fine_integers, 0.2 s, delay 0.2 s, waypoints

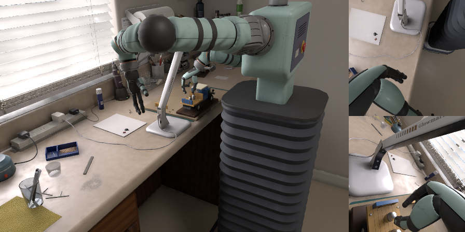R 364 -21 117, 0 2 -100, 83 56 2, 12, tips 12 22 105, 13 56 106, 5 37 61. L 300 399 231, -71 41 -57, -49 29 82, 81, tips 13 10 103, 18 -89 104, 3 -90 105. Base. Camera -273 1112 612, 49 -76 -43, -85 -52 -4
36382,-2143,11691,-14629,-27711,-332,1223,1237,2169,10456,1314,5597,10560,539,3709,6052,29972,39893,23109,12141,-21091,-11009,8060,1270,1032,10331,1784,-8904,10426,345,-8954,10525,0,0,0

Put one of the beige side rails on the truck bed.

42466,-1579,8147,-7689,-30952,-1320,1278,1247,2180,10457,1310,5584,10556,540,3712,6192,29983,39885,23106,12238,-21065,-10957,8060,1269,1032,10331,1784,-8904,10426,345,-8954,10524,32,-47,4
